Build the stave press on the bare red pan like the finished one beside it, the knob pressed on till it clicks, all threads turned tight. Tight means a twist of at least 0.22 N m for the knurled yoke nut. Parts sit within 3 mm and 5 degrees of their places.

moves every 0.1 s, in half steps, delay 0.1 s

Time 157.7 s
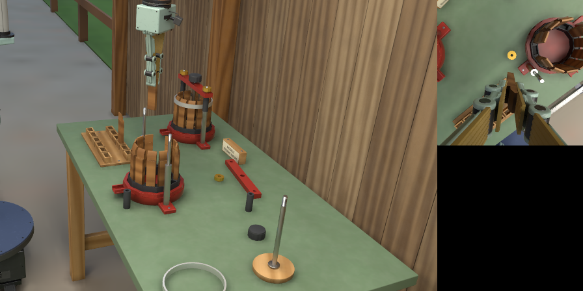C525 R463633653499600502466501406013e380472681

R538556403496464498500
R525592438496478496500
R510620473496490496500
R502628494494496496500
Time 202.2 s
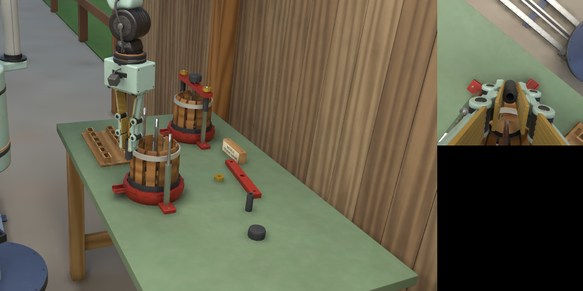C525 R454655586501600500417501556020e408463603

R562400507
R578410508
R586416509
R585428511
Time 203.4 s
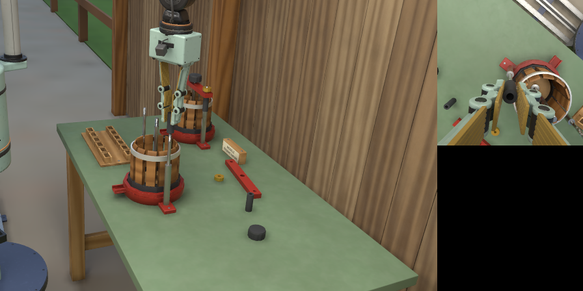C525 R482639589500600500417500556020e410463610

hold
hold
hold
R500502500
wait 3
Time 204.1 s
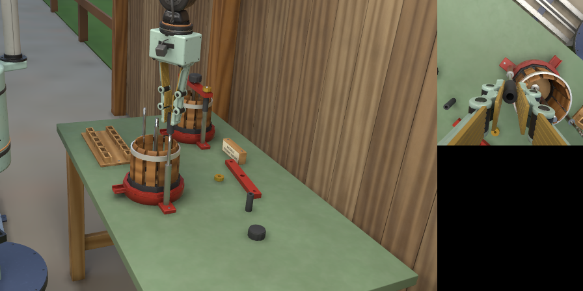C525 R482639589500600500417500556020e411463610

hold
R500502500
R500506500
R500508500
R500510500
R500510500
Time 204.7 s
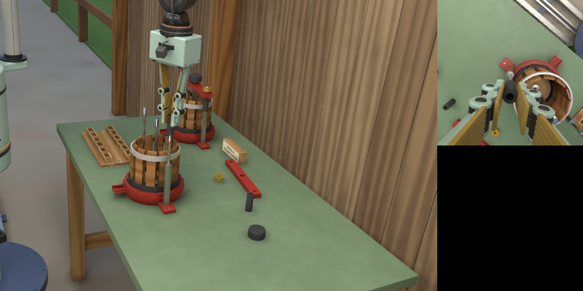C525 R482641589500600500417500556020e412464609

R500512500500500498500
R500510500
R498510500
R500510500
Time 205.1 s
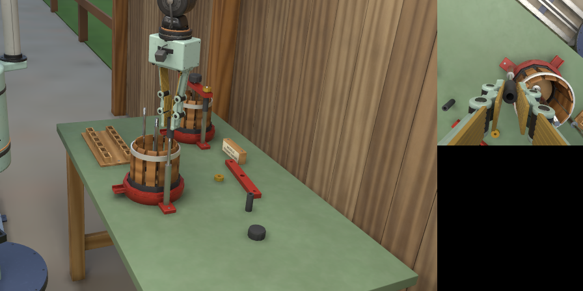C525 R482643589501600500417500556020e412465609

R500510500
R500510500
R500510500
R502510500
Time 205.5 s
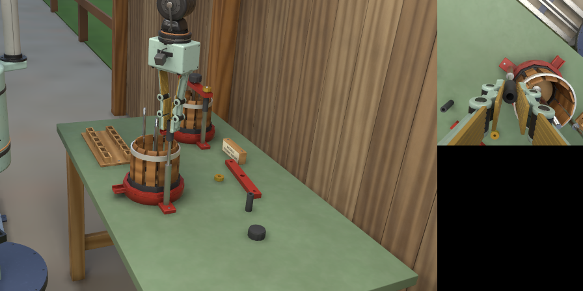C525 R482646589501600500417500556020e414466609

R500510500
hold
R500502500
hold
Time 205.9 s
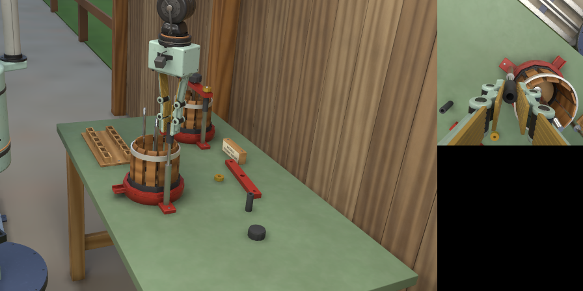C525 R482647589501600500417500556020e415467608

hold
R500522500
R500544500
R502568500
R500572500
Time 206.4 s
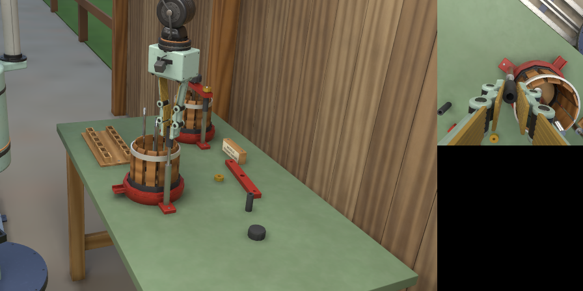C525 R482654589500600500417500556020e420472607

R500562500
R498542500500500500515
R498518500
R500508500
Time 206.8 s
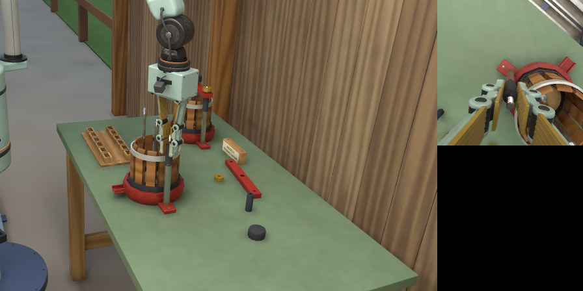C525 R482665589500600501417500556020e426478605

hold
hold
hold
R500496500
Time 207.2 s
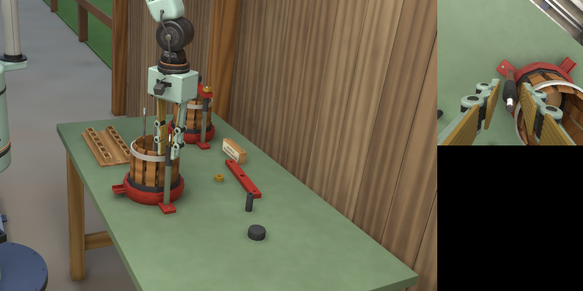C525 R482666589500600500417500556036e426478605

R500474500
R500448500
R500416500
R506398500
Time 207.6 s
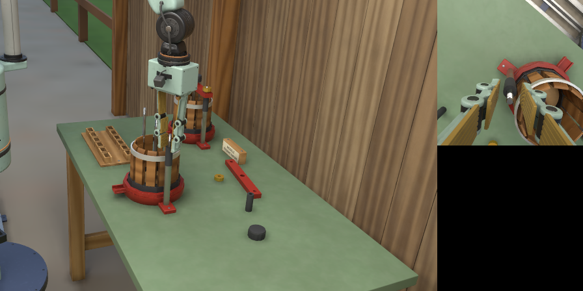C525 R482655589501600500417501556036e420472607

R528404502
R556432505500500502508
R584490507
R600536508
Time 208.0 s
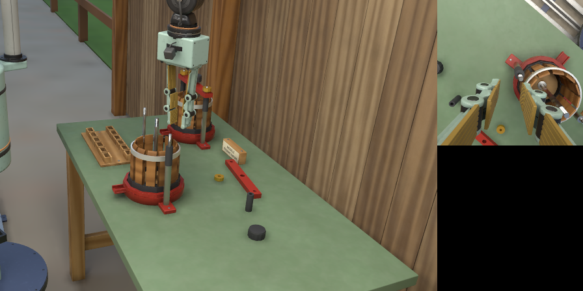C525 R492641590500600500417500556036e417468610

R608564509
R608568509
R606564509
R608566509
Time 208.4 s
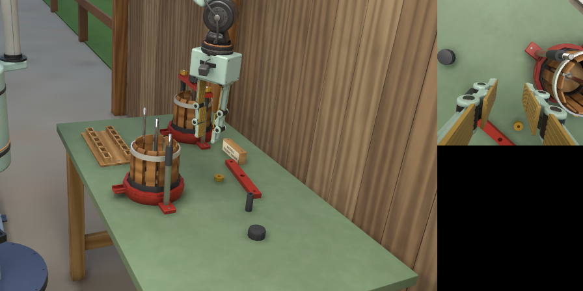C525 R512652591498600500417498556044e431482610

R605566511
R606568509
R602574508
R592582507
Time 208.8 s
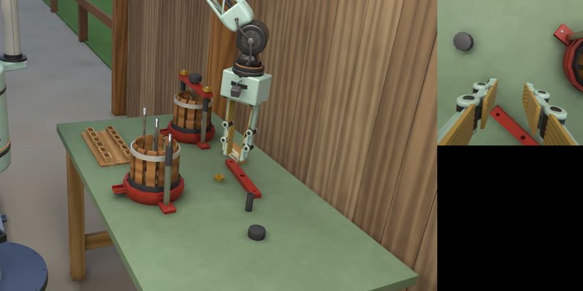C525 R535666593497600500417497556044e447502611

R568596508
R542602503
R520586502
R508560501
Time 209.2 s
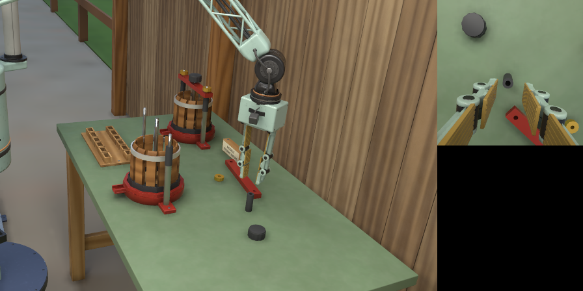C525 R547686594497600500417498556044e459524611

R500530500
R498512500
hold
hold
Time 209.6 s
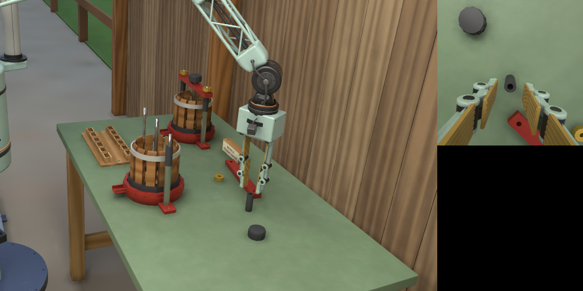C525 R547691594500600500417500556044e461529610

R500526500
R500550500
R500560498
R500548498500500500460
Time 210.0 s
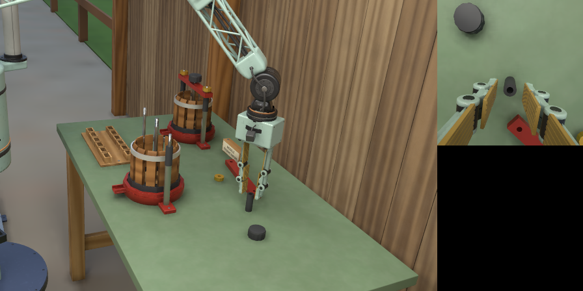C525 R547698594500600500417499556044e462532610

R498528500500500498460
R500512502500500498460
R500498500498500498460
R500498500498500500471
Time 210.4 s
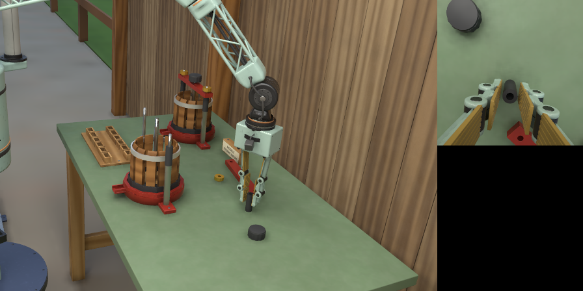C525 R547703594500600500417500556022e464537610

hold
R500496500
R500476500
R496450504
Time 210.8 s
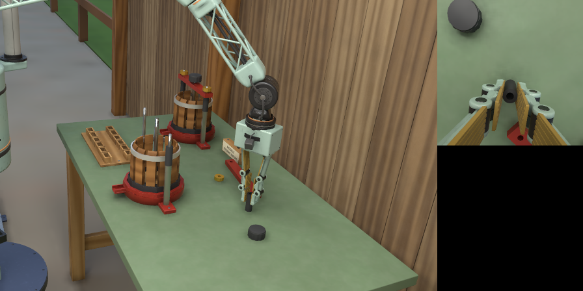C525 R547703594500600500417500556020e464536610

R477420510
R456408521
R435410533502500502500
R420422542
